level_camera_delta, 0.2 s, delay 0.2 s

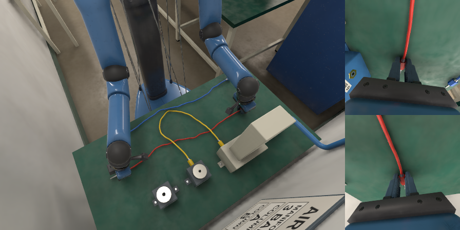R -237 751 120, -23 97 -12, 46 0 -89, 18. L 315 751 413, 23 97 12, -44 0 90, 17. Base. Camera 767, -3 89 46, 100 3 0

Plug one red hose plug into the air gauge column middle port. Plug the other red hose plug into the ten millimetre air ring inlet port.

R499490503500499500482 L499489502500501499483
